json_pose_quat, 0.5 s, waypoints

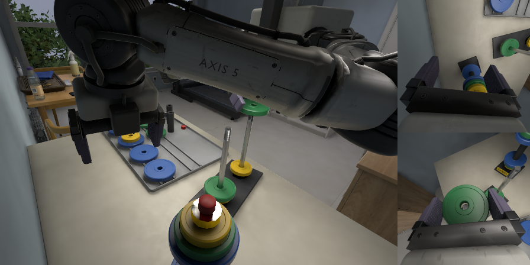R 238 178 281, -6 85 -53, 100 7 0, 91. L 607 348 307, 5 -25 -97, -98 -18 0, 94. Base. Camera 595 644 479, -33 -81 -48, -94 34 6
{"right": {"position": [0.238, 0.178, 0.281], "rotation": [0.355, -0.596, -0.639, -0.333], "gripper": 0.091}, "left": {"position": [0.607, 0.348, 0.307], "rotation": [0.083, 0.761, -0.636, 0.099], "gripper": 0.094}, "base": [0.000, 0.000, 0.000]}

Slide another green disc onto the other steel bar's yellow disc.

{"right": {"position": [0.239, 0.177, 0.126], "rotation": [0.355, -0.596, -0.638, -0.334], "gripper": 0.081}}
